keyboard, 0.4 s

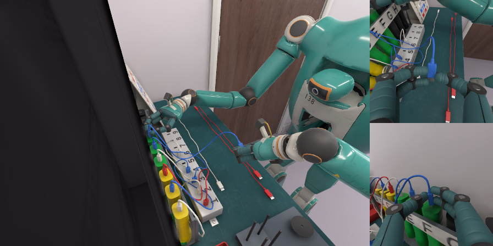R -135 431 472, -58 3 -82, -81 6 58, 4, tips 0 -13 144, 12 6 145, -12 9 145. L 165 462 403, -41 70 58, 85 7 52, 9, tips 0 14 130, 12 -13 130, -12 -11 130. Base. Camera 633, -3 65 76, 100 4 0

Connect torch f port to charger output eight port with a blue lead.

R> f12 x4 L> x9
